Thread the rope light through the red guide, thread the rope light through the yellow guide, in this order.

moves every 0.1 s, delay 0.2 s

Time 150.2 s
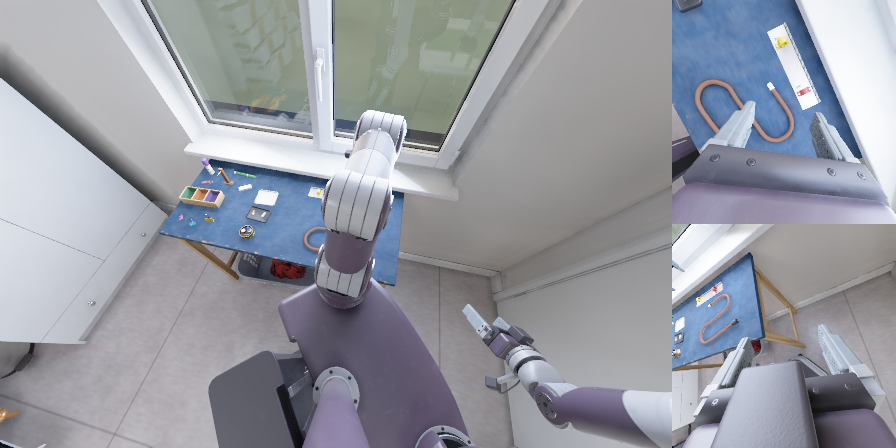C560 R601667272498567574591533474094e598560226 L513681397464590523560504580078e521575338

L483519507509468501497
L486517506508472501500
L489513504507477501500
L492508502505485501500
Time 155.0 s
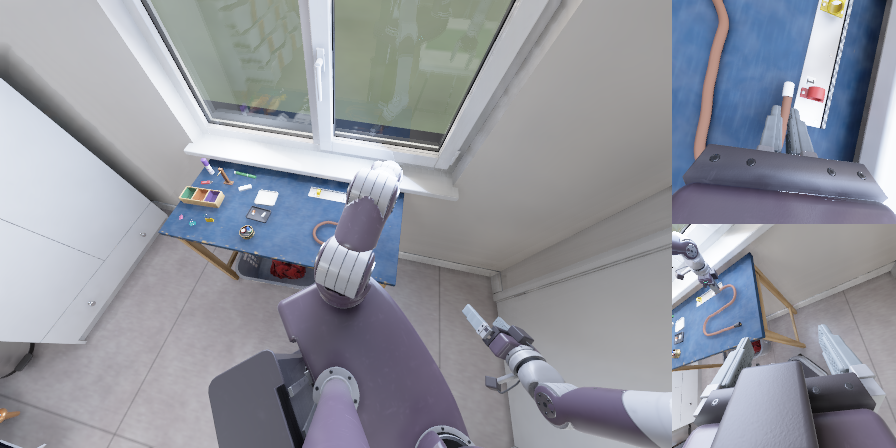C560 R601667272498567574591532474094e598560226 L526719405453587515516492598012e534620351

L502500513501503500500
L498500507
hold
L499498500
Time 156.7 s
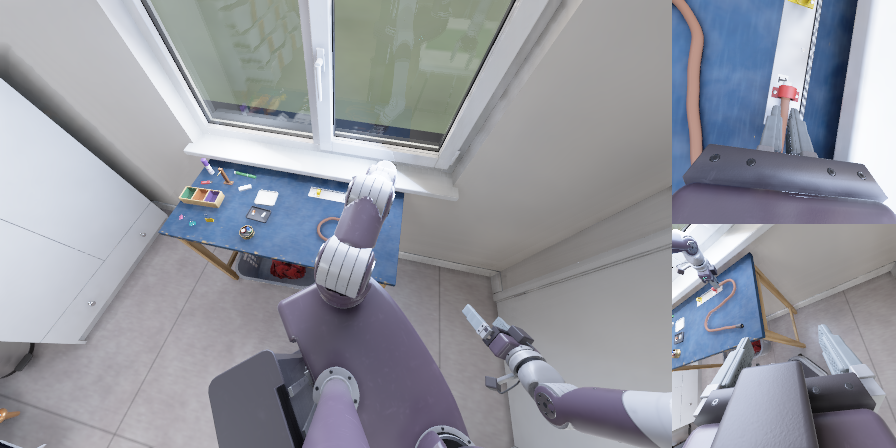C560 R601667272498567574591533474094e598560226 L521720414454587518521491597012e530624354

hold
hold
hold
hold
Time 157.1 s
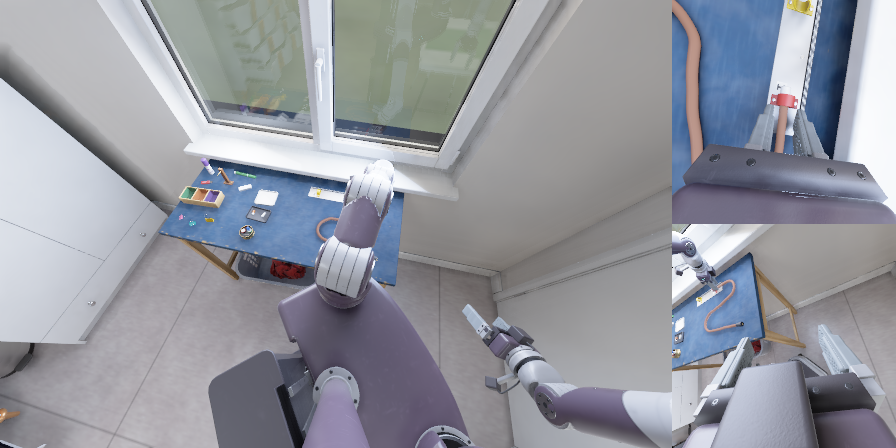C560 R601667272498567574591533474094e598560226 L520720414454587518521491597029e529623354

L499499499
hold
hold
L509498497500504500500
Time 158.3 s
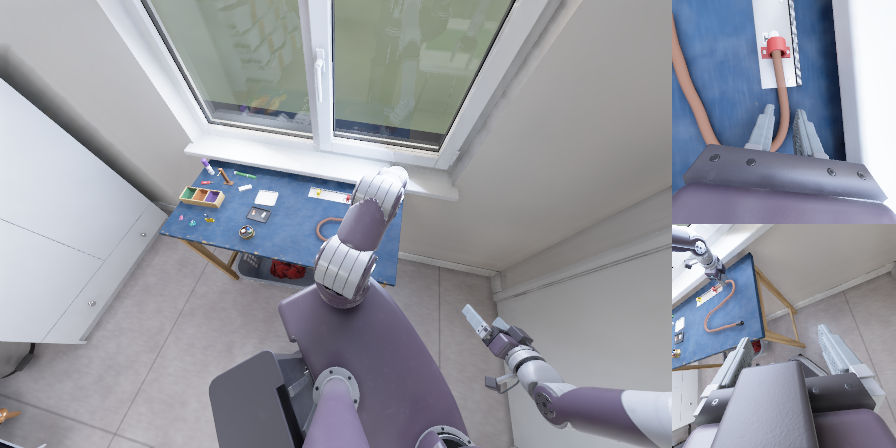C560 R601668272498567574591532474094e598560226 L539722410463588530551492586029e537622349

L500500500
hold
L499498499500500499471
hold
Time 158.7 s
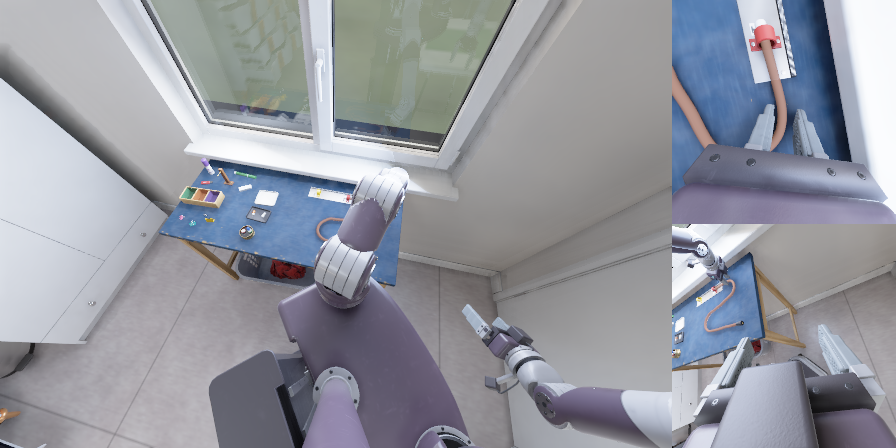C560 R601668272498567574591532474094e598560226 L540723410465588532555492583029e537622348

hold
L500499499
hold
hold
hold
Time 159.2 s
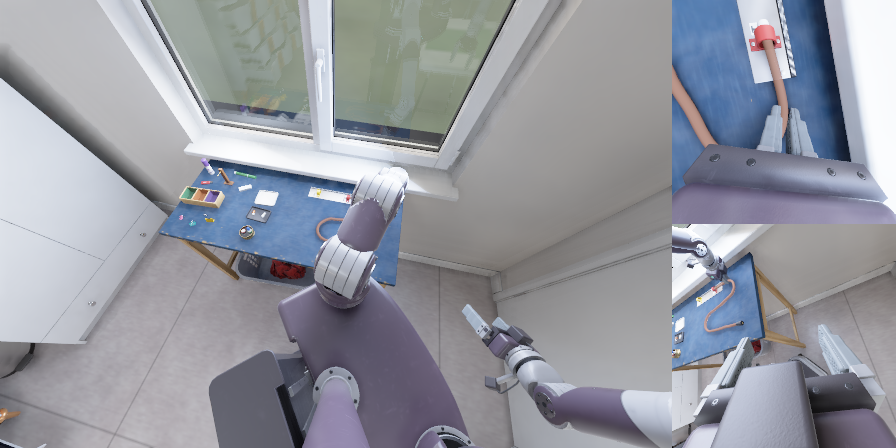C560 R601668272498567574591533474094e598560226 L540723410466588532555491583012e537622349

L493497499500499500500
L486495501500498500500
L478494502501498501500
L471494503501498501500
L469496503500498500500
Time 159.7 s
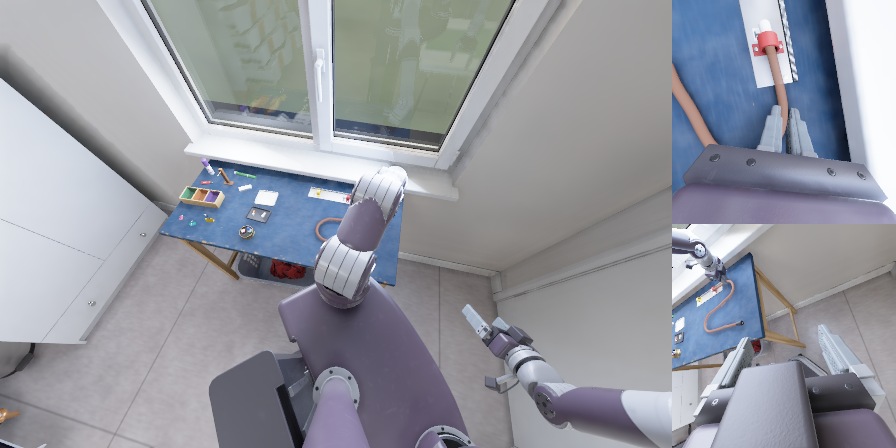C560 R601668272498567574591533474094e598560226 L536722411466588531554491584012e534620349

L471497503500498500500
L478497503501498501500
L485498501500498501517
L492498500
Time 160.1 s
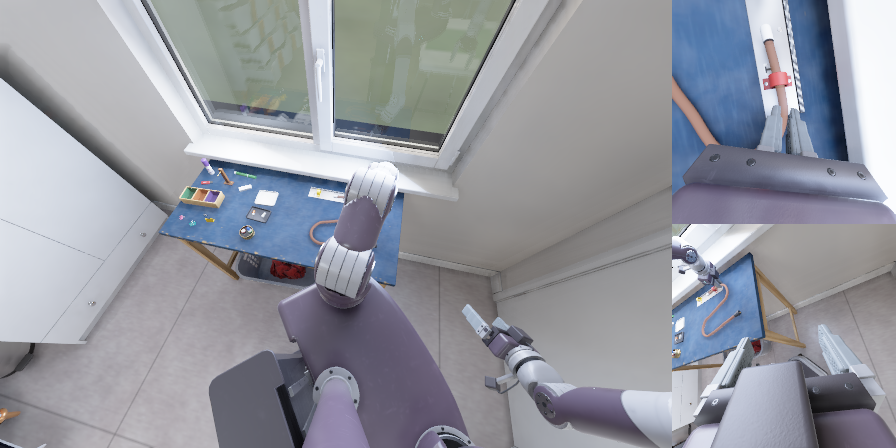C560 R601668272498567574591533474094e598560226 L524721413464588531551491585012e528618351

hold
hold
hold
hold
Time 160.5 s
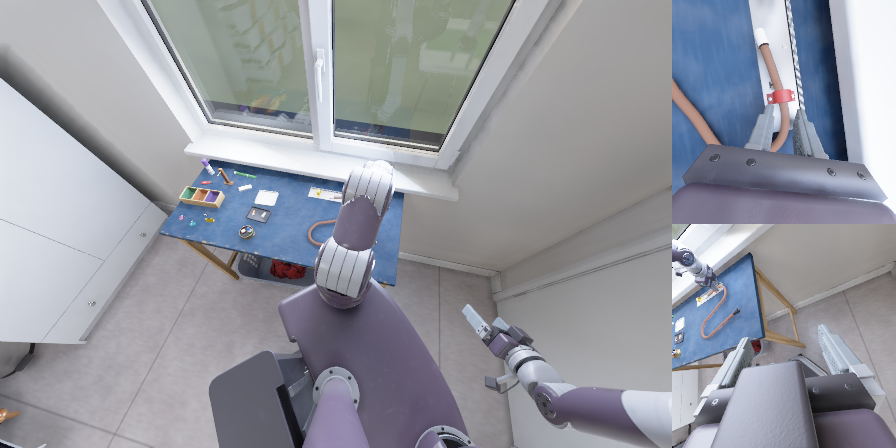C560 R601668272498567574591533474094e598560226 L521721413463588530550492586029e527618352

L500491499501494500500
L498483499501489500500
L489478501501485501500
L478481503500483501500
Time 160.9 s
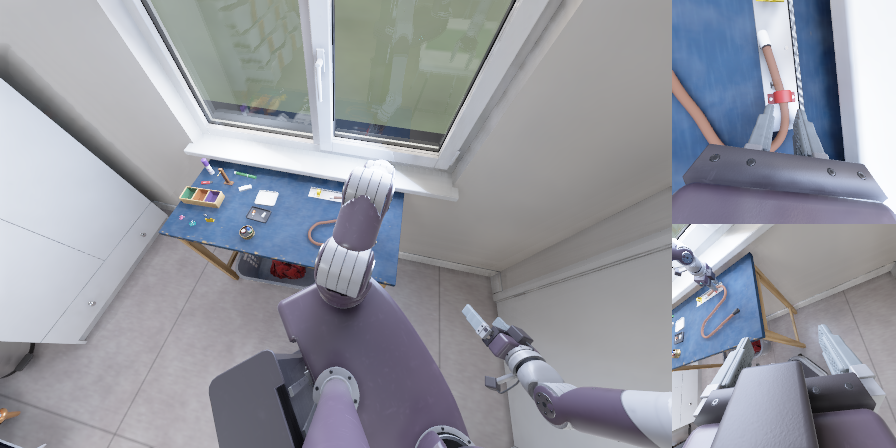C560 R601668272498567574591533474094e598560226 L521716413460588527541491591029e528616352

L469490504500482501500
L464499503500481501500
L467503502500483501500
L476503501500486501500
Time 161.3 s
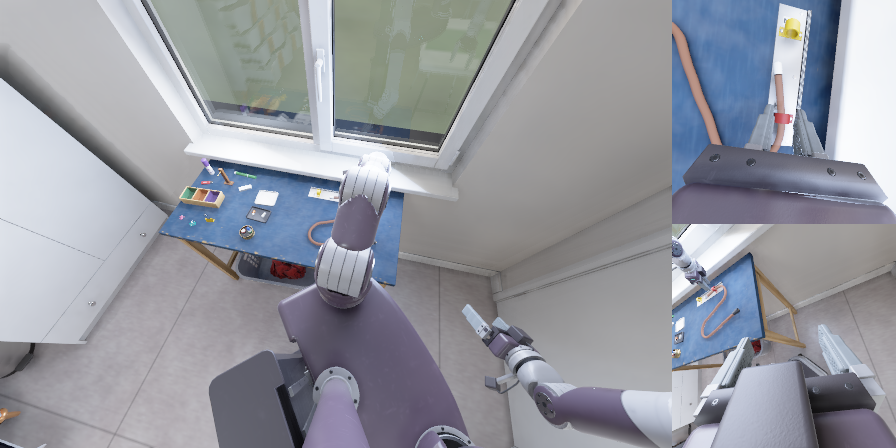C560 R601668272498567574591533474094e598560226 L509713415454587517519491598029e523616355

L487502499501491501500
hold
hold
hold
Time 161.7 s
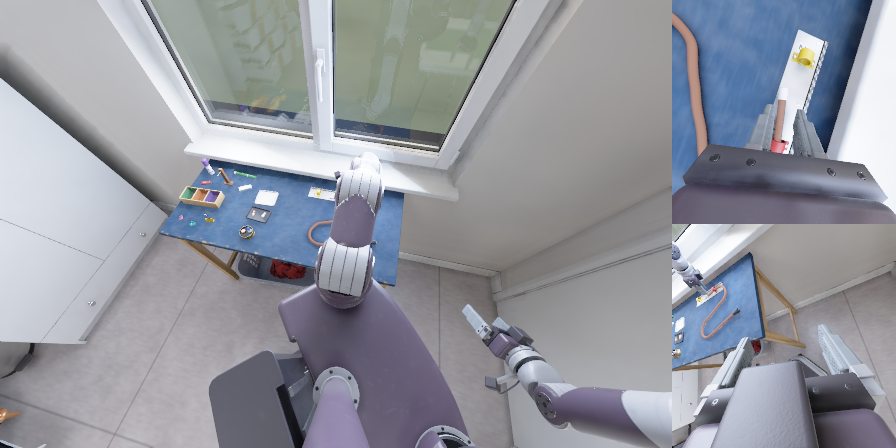C560 R601668272498567574591532474094e598560226 L503715415452587511505491599029e520620357

L500504500500499500500
L500510500500497500500
L500513499499496500500
L500512499500496500500
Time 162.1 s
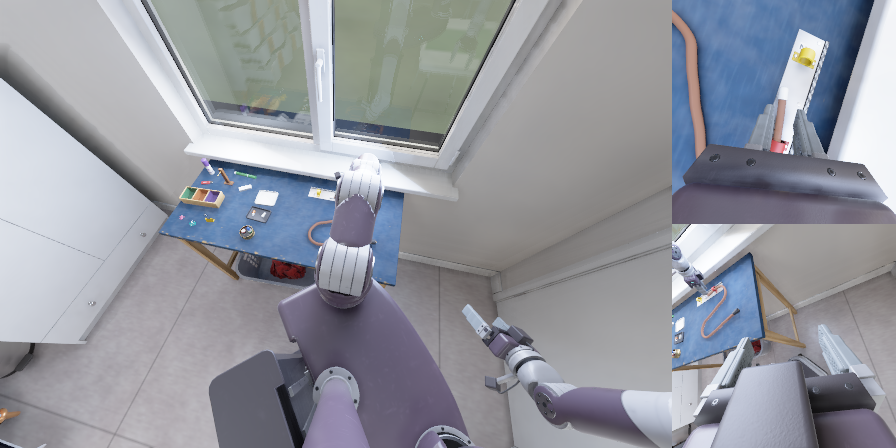C560 R601668272498567574591532474094e598560226 L503717416451587509503491600029e520623357

L500509498
L500505498
hold
L499500499
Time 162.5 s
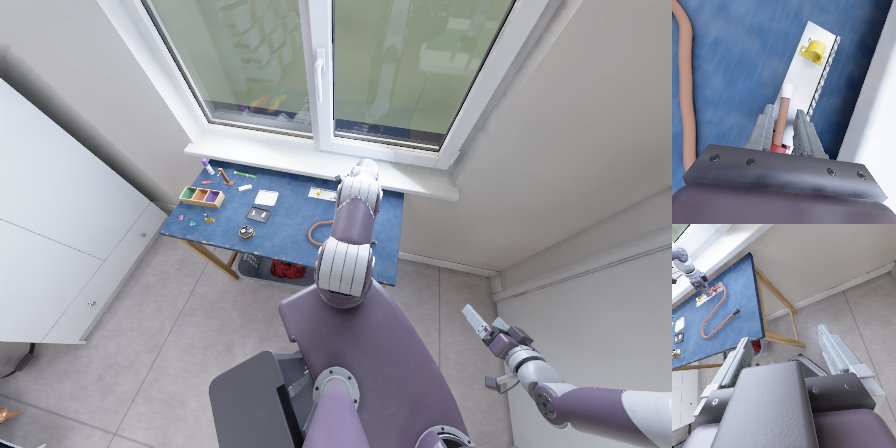C560 R601668272498567574591532474094e598560226 L503721415451587507500491600029e520629357

hold
L500499499500500500471
hold
L500498499
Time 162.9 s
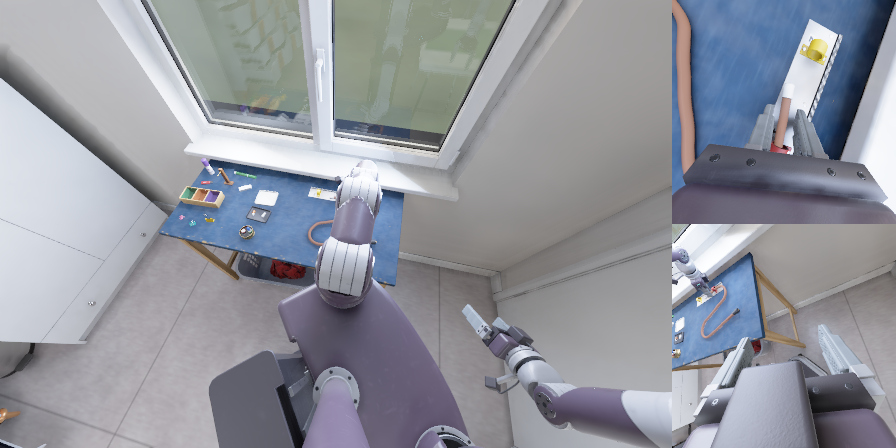C560 R601668272498567574591532474094e598560226 L503722415451587507500491600028e520629357

hold
hold
hold
L496498501500503500500
L491498503500507500500
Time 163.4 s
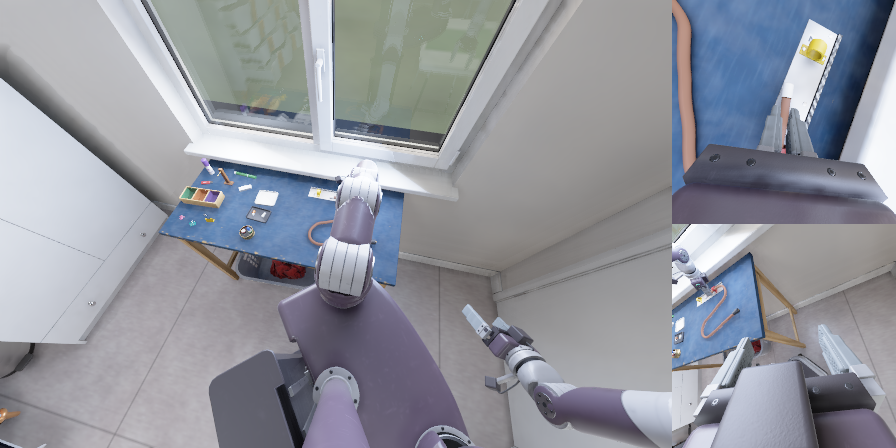C560 R601668272498567574591533474094e598560226 L503722415451587507500491600012e520629357

L486498506500509499500
L482499507500510500500
L482499508501510500500
L484499505501510500500
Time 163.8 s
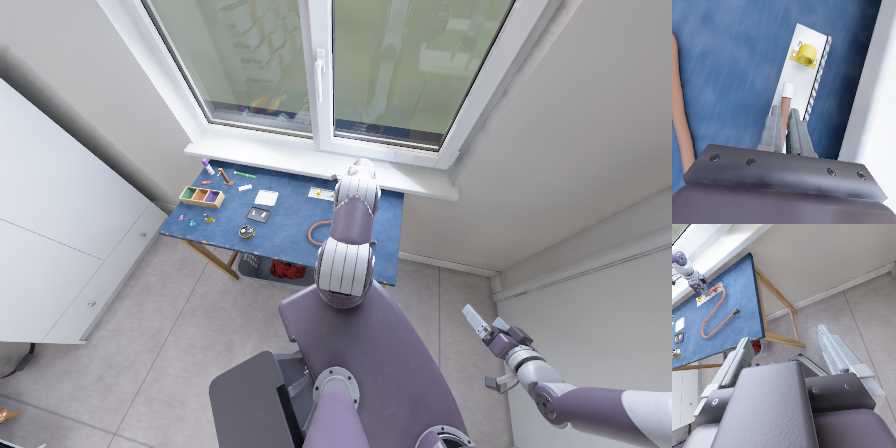C560 R601668272498567574591533474094e598560226 L497722419453587514514492599012e517627358

L488498503500507500500
L491499501500504500500
L495499500
hold
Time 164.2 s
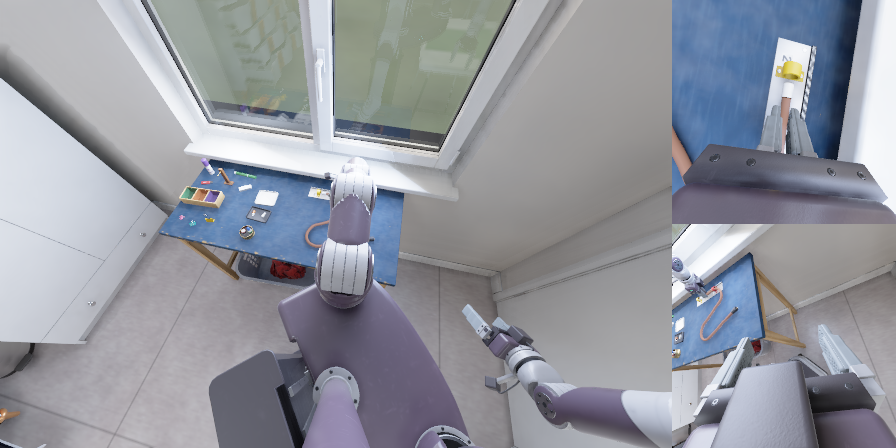C560 R601668272498567574591533474094e598560226 L492722420454587518522491597012e513625358

hold
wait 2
L497498500
L495497500
L493498500
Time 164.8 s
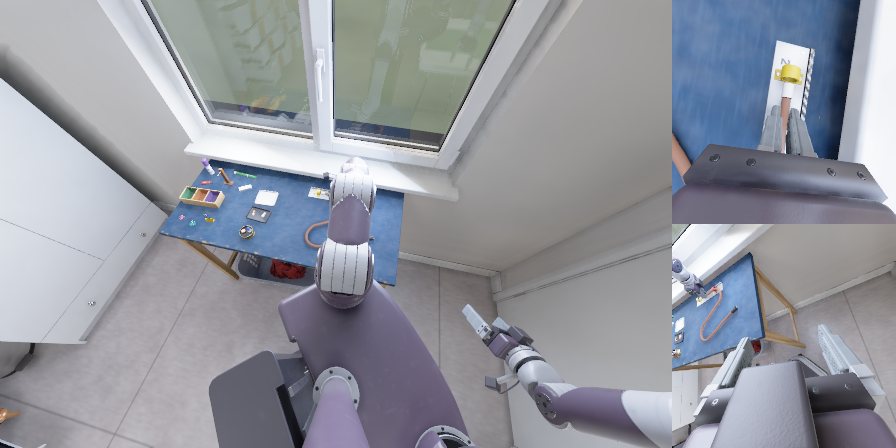C560 R601668272498567574591533474094e598560226 L492722420454587518522491597012e513625358

L493498500
L491499501
L489498502
L487499502
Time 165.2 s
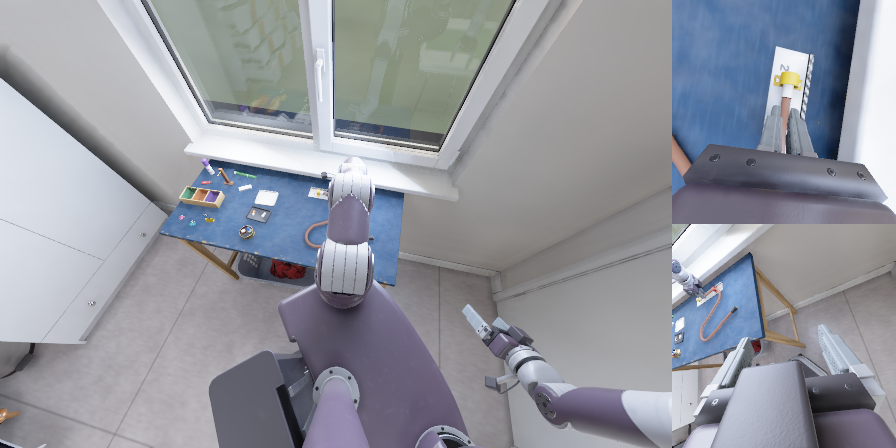C560 R601668272498567574591533474094e598560226 L489721421454587518522491597012e511625358

L487498502
L488499502
L491499501500501501517
L494499500
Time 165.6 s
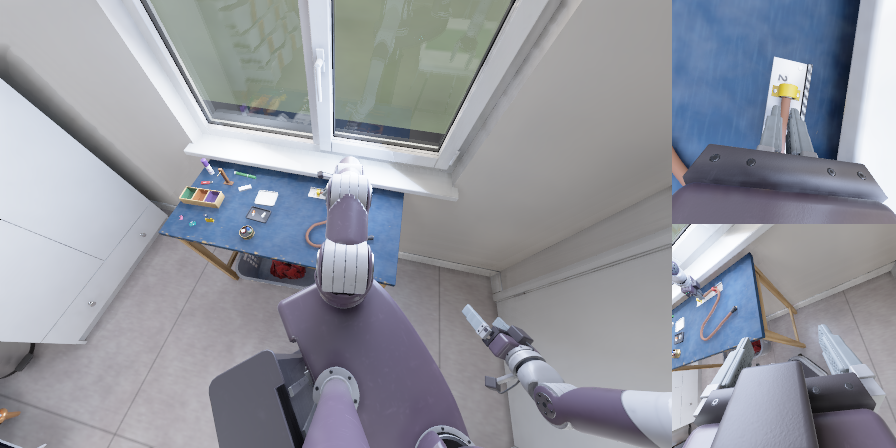C560 R601668272497567574591533474094e598560226 L485721422455587518522491597012e508626359

hold
L499498499501500500500
R500500498 L501498499
hold
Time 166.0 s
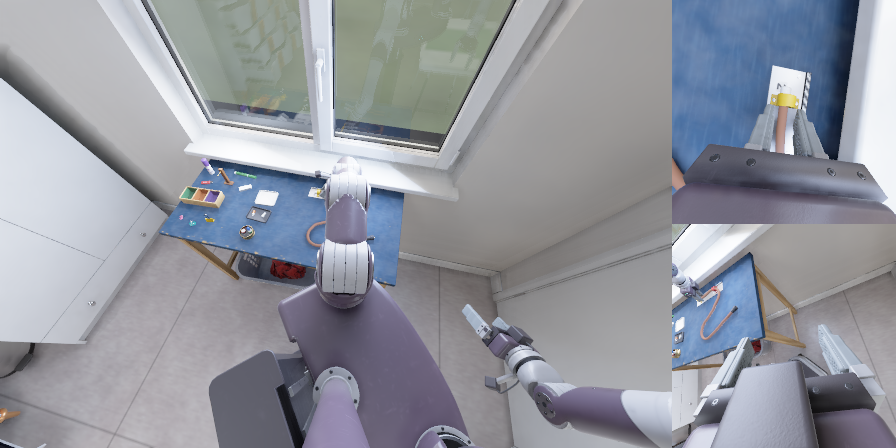C560 R601668272498567574591532474094e599560226 L483722422454587518523492597029e508626359

L500499499
hold
hold
L506498497500499500500
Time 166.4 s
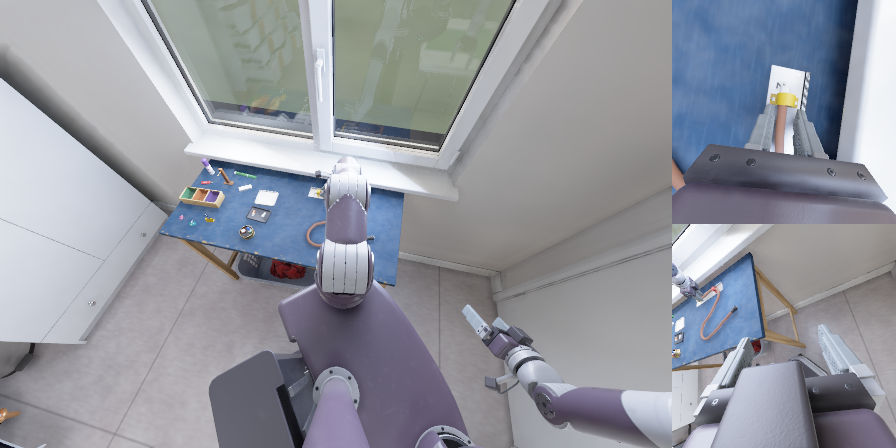C560 R601668272498567574591533474094e599560226 L483721422454587519523491597029e508626359

L514498496
L521498494500498501500
L525498493500498501500
L525499493500498500500
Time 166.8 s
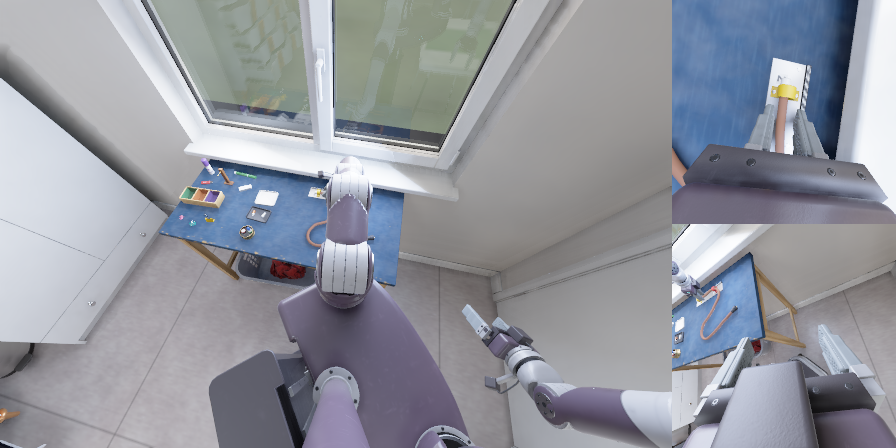C560 R601668272498567574591532474094e599560226 L489721421454587518521491597029e511626358

L522499494500498500500e513505497
L517500496500498500500e510507496
L511500497
L506499497500499500500
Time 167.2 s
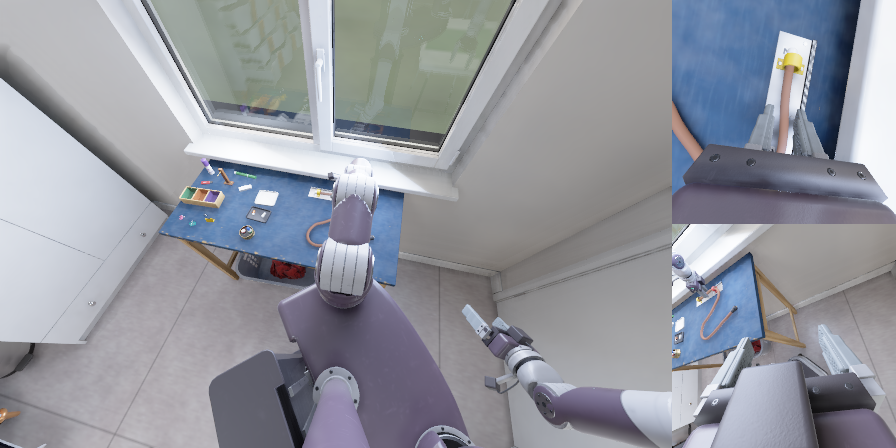C560 R601668272498567574591533474094e598560226 L498721419453586517518491598029e517627357

hold
hold
L499499499500500500471
hold
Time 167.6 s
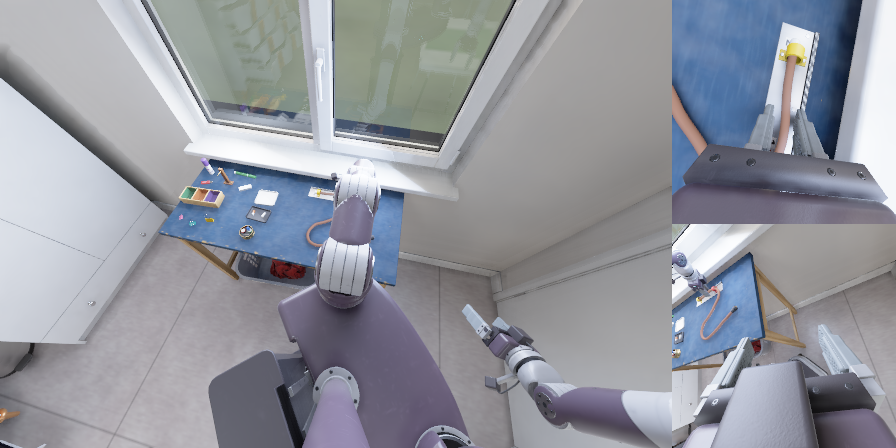C560 R601667272498567574591533474094e598560226 L500721419452586516518492598029e518627357

hold
hold
hold
hold
L494499499
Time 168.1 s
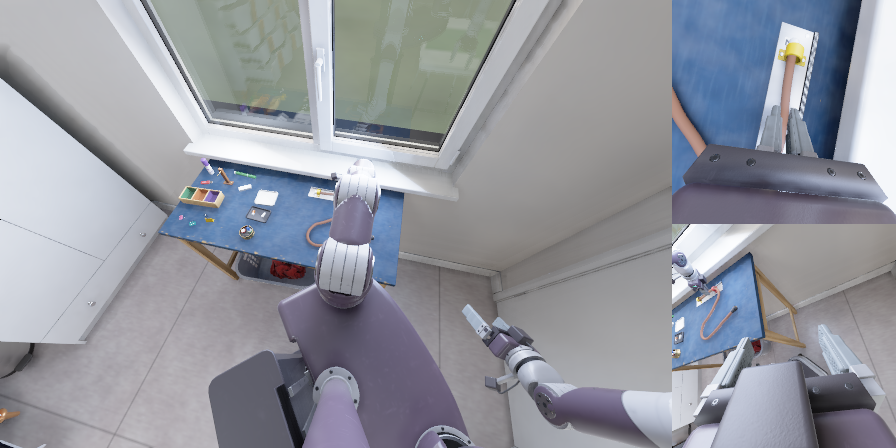C560 R601667272498567574591533474094e598560226 L500721419452586516517491598012e518627357

L488499500500501500500
L481499501
L478499502500502500500
L477499502
L477499502500502501500
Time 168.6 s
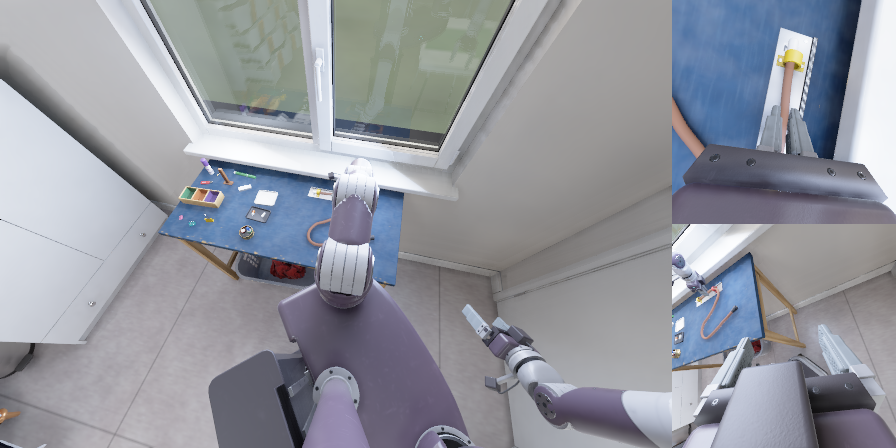C560 R600667272497567574591533474094e598560226 L495721420453587517518491598012e514627357

L479499502
L481499501
L484499501500501501500
L486499501500501501517
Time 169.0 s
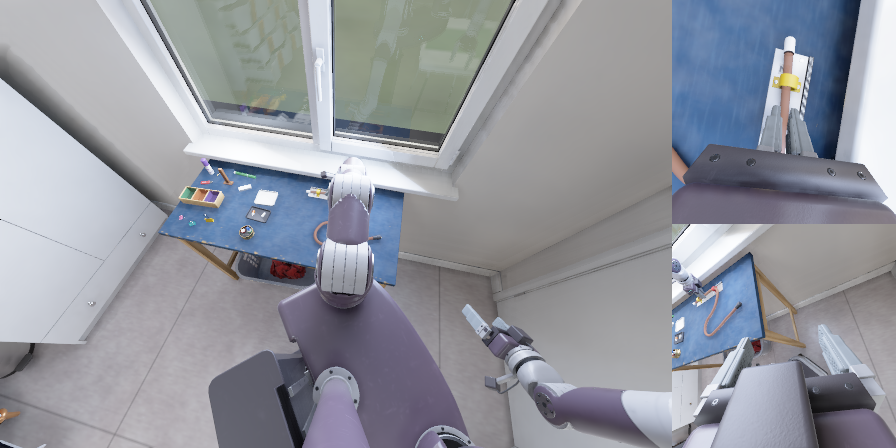C560 R600667272497567574591533474094e598560226 L487721422454587517520491598012e509626358

hold
hold
hold
L500498498
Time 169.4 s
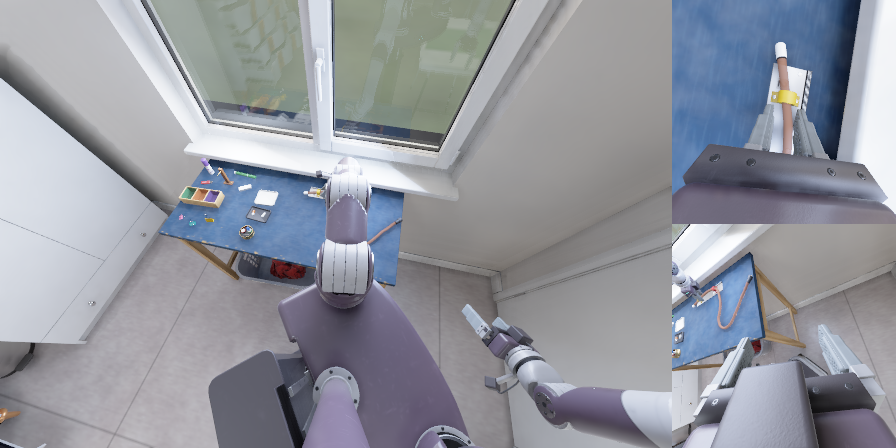C560 R600667272498567574591532474094e598560226 L484721422453587517521492597029e508627358

hold
hold
R499499499
hold
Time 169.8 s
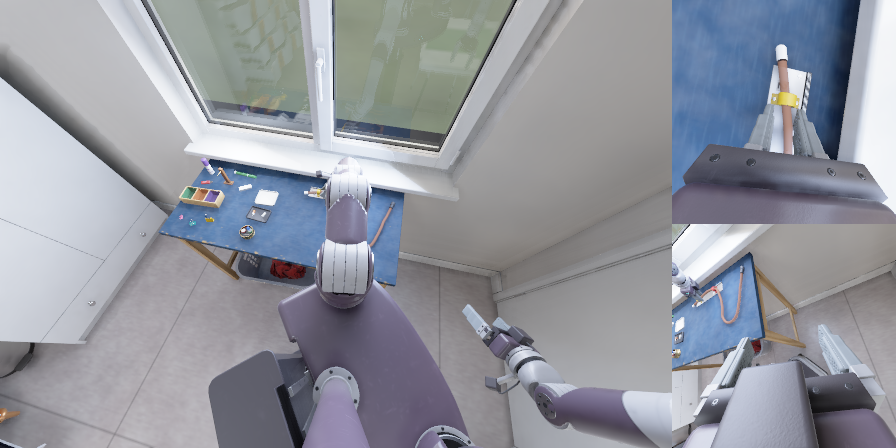C560 R601667272498567574591533474094e598560226 L484721422453586518521492597029e508627358

hold
L501499499
L501494498500501500507
L503486497
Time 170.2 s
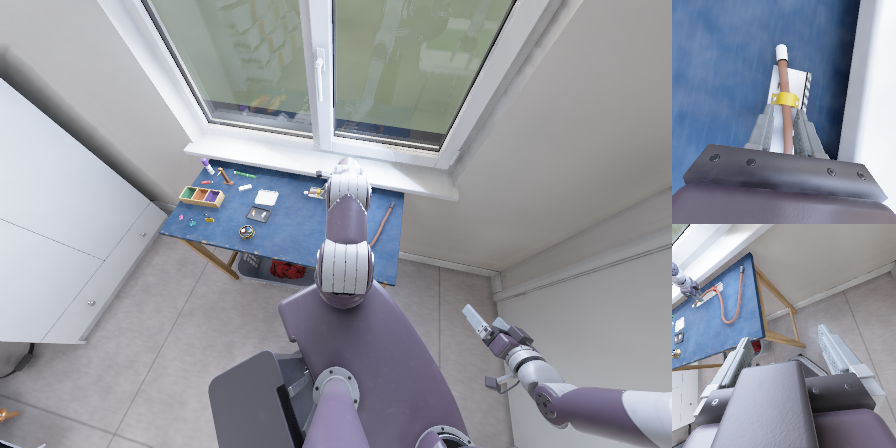C560 R601667272498567574591532474094e598560226 L484721422453586518521492597031e509627358

L504476496501502499514
L504469492501505499500
L504463487502508498518
L503459482502509498500
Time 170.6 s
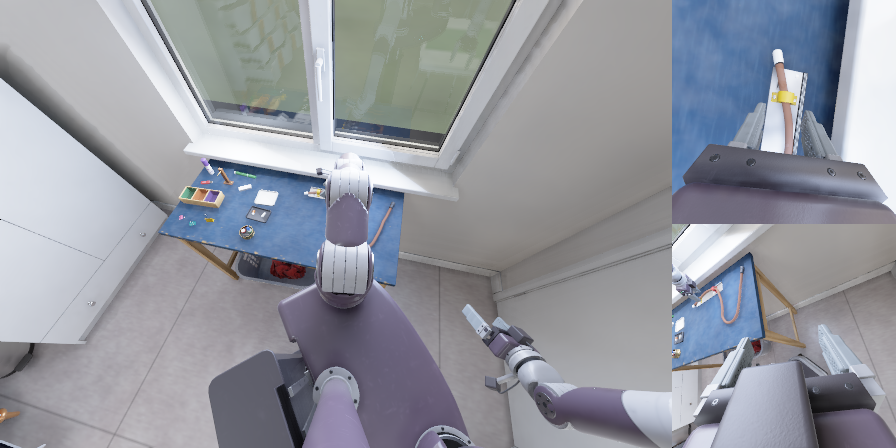C560 R601667272498567574591533474094e598560226 L485713420454586521525490596051e509616357

R500499498 L501458478502509498516
R500499498 L500460476501509498500
L499466477501508498509
L498473480501507498500
